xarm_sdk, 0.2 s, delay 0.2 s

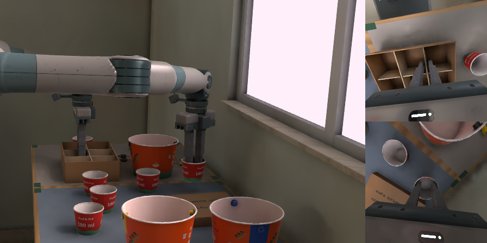R 735 -127 83, 0 0 -100, 87 50 0, 32. L 426 160 51, 0 0 -100, 1 100 0, 18. Base. Camera 246 -1674 557, 27 94 -21, 96 -27 5
right.set_servo_cartesian([735.5, -127.4, 83.4, 179.7, 0.1, 119.9])
right.set_gripper_position(215)
left.set_servo_cartesian([426.0, 160.2, 50.6, 179.9, 0.0, 179.4])
left.set_gripper_position(119)
base.move(0.0, 0.0, 0.0)

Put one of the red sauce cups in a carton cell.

right.set_servo_cartesian([659.1, -89.5, 162.6, 179.9, 0.1, 120.0])
right.set_gripper_position(227)
left.set_servo_cartesian([425.9, 162.0, 78.0, 179.9, 0.1, 179.4])
